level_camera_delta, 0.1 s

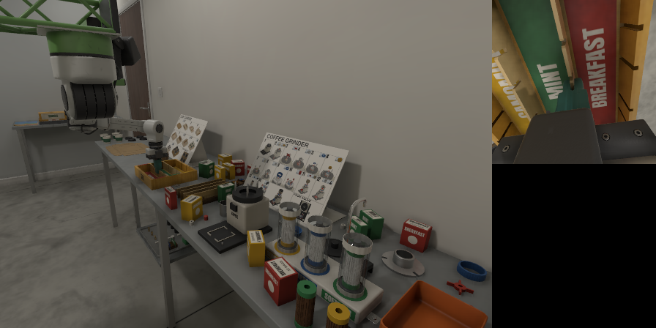R -448 439 1275, 0 100 0, -79 0 -62, 3. Base. Camera 483, 0 30 95, 100 -1 0

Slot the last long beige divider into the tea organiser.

R500501500500500500513 B500500500
